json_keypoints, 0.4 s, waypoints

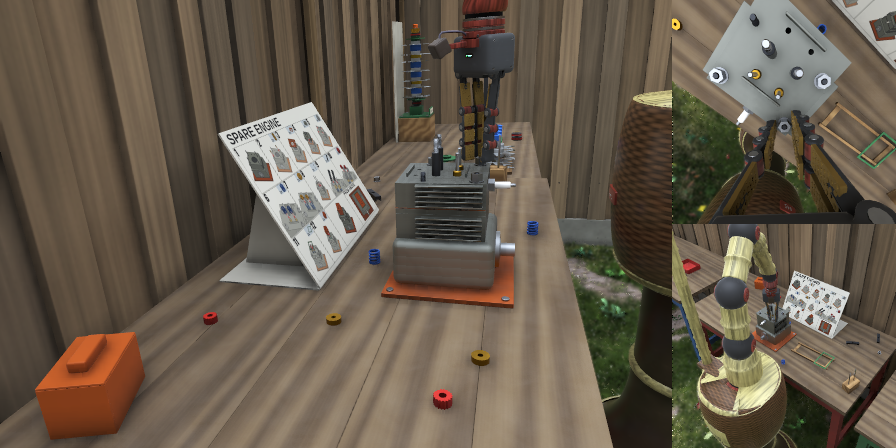R 446 217 205, 0 -1 -100, 66 -75 0, 21. Base. Camera 405 1088 381, 31 -89 -33, -95 -31 -7
{"arm": {"points": [446.3, 217.5, 324.7, 432.2, 232.2, 204.6, 459.5, 201.4, 204.7]}, "base": [0.0, 0.0, 0.000]}

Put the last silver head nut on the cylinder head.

{"arm": {"points": [450.3, 211.2, 351.4, 435.7, 225.3, 231.4, 463.8, 195.2, 231.5]}}
